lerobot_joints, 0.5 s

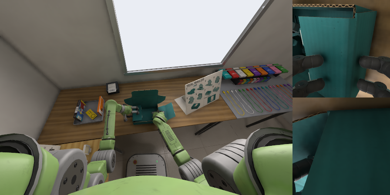R joints -21 -38 58 61 -7 -58 -45, 492 -118 20, 60 -8 -80, 1 100 -9, 0, tips 18 -10 130, 18 5 130, -18 8 129, -18 -7 130. L joints 4 -16 35 78 67 -107 -53, 476 88 71, 18 -53 -83, -5 84 -54, 45, tips 18 30 131, 18 -31 131, -18 -31 130, -18 31 131. Torso joints 779. Base. Camera 103 -2 835, 57 -1 -82, -2 -100 0
{"right_j1.pos": -20.8, "right_j2.pos": -38.5, "right_j3.pos": 57.8, "right_j4.pos": 61.3, "right_j5.pos": -6.8, "right_j6.pos": -57.6, "right_j7.pos": -45.3, "right_grip.pos": 0, "right_thumb_x.pos": 18.3, "right_thumb_y.pos": -9.9, "right_thumb_z.pos": 130.4, "right_index_x.pos": 18.4, "right_index_y.pos": 4.7, "right_index_z.pos": 129.7, "right_middle_x.pos": -18.4, "right_middle_y.pos": 7.7, "right_middle_z.pos": 129.4, "right_ring_x.pos": -18.4, "right_ring_y.pos": -6.9, "right_ring_z.pos": 130.5, "left_j1.pos": 3.8, "left_j2.pos": -15.6, "left_j3.pos": 35.1, "left_j4.pos": 77.8, "left_j5.pos": 66.7, "left_j6.pos": -106.8, "left_j7.pos": -52.6, "left_grip.pos": 36, "left_thumb_x.pos": 18.3, "left_thumb_y.pos": 30.4, "left_thumb_z.pos": 130.8, "left_index_x.pos": 18.4, "left_index_y.pos": -31.0, "left_index_z.pos": 130.7, "left_middle_x.pos": -18.4, "left_middle_y.pos": -30.5, "left_middle_z.pos": 130.4, "left_ring_x.pos": -18.4, "left_ring_y.pos": 30.6, "left_ring_z.pos": 130.8, "t1.pos": 779.0, "forward.pos": 0.0, "left.pos": 0.0, "turn_left.pos": 0.0}

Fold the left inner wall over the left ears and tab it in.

{"right_j1.pos": -21.1, "right_j2.pos": -38.1, "right_j3.pos": 57.5, "right_j4.pos": 60.9, "right_j5.pos": -7.4, "right_j6.pos": -57.5, "right_j7.pos": -44.7, "right_grip.pos": 0, "right_thumb_x.pos": 18.4, "right_thumb_y.pos": 2.1, "right_thumb_z.pos": 121.5, "right_index_x.pos": 18.4, "right_index_y.pos": -9.7, "right_index_z.pos": 121.0, "right_middle_x.pos": -18.4, "right_middle_y.pos": -7.4, "right_middle_z.pos": 121.3, "right_ring_x.pos": -18.4, "right_ring_y.pos": 11.8, "right_ring_z.pos": 116.7, "left_j1.pos": 0.6, "left_j2.pos": -20.4, "left_j3.pos": 33.6, "left_j4.pos": 85.2, "left_j5.pos": 56.1, "left_j6.pos": -96.3, "left_j7.pos": -55.9, "left_grip.pos": 35, "left_thumb_x.pos": 18.3, "left_thumb_y.pos": 28.7, "left_thumb_z.pos": 130.9, "left_index_x.pos": 18.4, "left_index_y.pos": -32.6, "left_index_z.pos": 131.2, "left_middle_x.pos": -18.4, "left_middle_y.pos": -21.1, "left_middle_z.pos": 130.4, "left_ring_x.pos": -18.4, "left_ring_y.pos": 22.1, "left_ring_z.pos": 130.8, "t1.pos": 778.7, "forward.pos": 0.0, "left.pos": 0.1, "turn_left.pos": 0.0}
